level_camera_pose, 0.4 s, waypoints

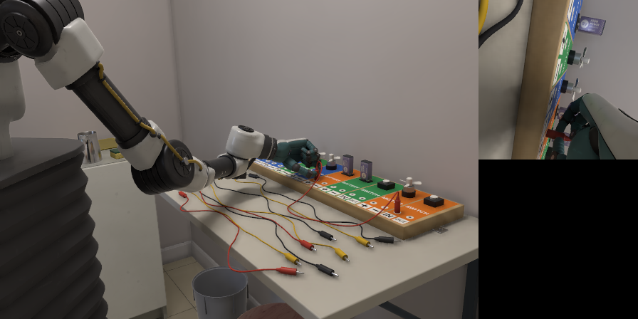R 193 355 1056, 74 47 -48, 58 -6 82, 0, tips 16 36 106, 19 56 108, 7 45 63, -10 43 56, -22 42 51. Base. Camera 1261, -1 28 96, 100 5 0
R548589514574547452558494582000t500500500i500500500m500500500r500500500l500500500 B500500500

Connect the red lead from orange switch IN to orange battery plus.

R548589514574547452558493581000t504519488i504481487l501499500
